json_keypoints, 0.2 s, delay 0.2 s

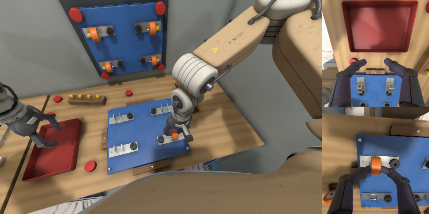R 271 -125 79, 0 4 -100, 0 100 4, 17, tips 0 -16 145, 0 18 146. L 349 321 140, 0 0 -100, 100 5 0, 42, tips 0 30 146, 0 -29 147. Base. Camera 91 -16 553, 56 -14 -81, -25 -97 0
{"right": {"points": [271.2, -130.3, 199.3, 271.3, -144.0, 78.7, 271.2, -106.9, 80.1], "thumb": [0.0, -15.9, 144.6], "index": [0.0, 17.8, 146.0]}, "left": {"points": [348.6, 321.5, 259.7, 379.8, 322.8, 139.7, 317.7, 319.6, 139.6], "thumb": [0.0, 29.5, 146.3], "index": [0.0, -29.3, 146.7]}, "base": [0.0, 0.0, 0.000]}

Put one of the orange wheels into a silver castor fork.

{"right": {"points": [272.0, -131.5, 206.8, 271.8, -149.0, 86.0, 272.1, -104.4, 87.8], "thumb": [0.0, -20.7, 145.0], "index": [0.0, 22.1, 146.5]}, "left": {"points": [348.8, 321.1, 259.7, 380.1, 322.6, 139.7, 317.7, 319.3, 139.6], "index": [0.0, -30.0, 146.7]}}
